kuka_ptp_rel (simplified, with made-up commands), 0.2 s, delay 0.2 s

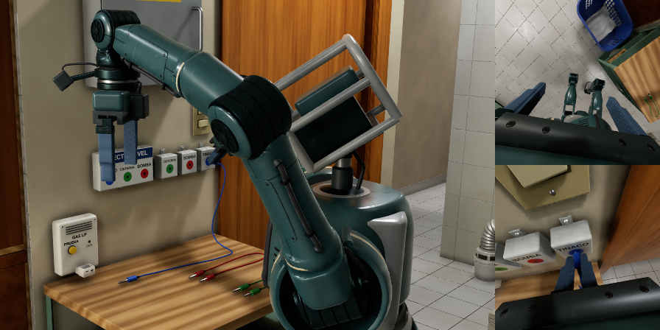R joints 90 84 -58 42 -107 68 -9, 391 -841 269, 56 -41 -72, -61 -79 -2, 13. L joints 159 22 -127 76 -31 106 -140, 386 155 468, 0 0 -100, 0 -100 0, 110. Torso joints 231. Base. Camera 84 1124 690, 10 -97 -21, -99 -10 2

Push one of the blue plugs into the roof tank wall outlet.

R: PTP_REL {A1 -1.69, A2 2.66, A3 -0.47, A4 4.56, A5 1.46, A6 0.17, A7 2.42}
R: GRIP(0.4)
L: PTP_REL {A1 0.21, A2 0.34, A3 -0.02, A4 0.34, A5 -0.03, A6 -0.05, A7 0.01}
